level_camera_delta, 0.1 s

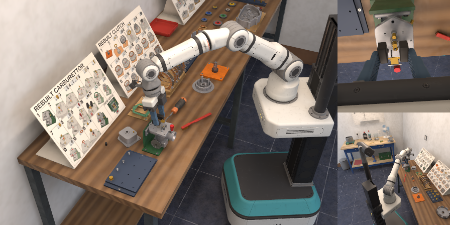R -35 1106 1235, 18 98 -8, 42 0 91, 47. Base. Camera 2119, 0 66 75, 100 0 0

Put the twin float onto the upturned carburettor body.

R500503502500500501492 B500500500
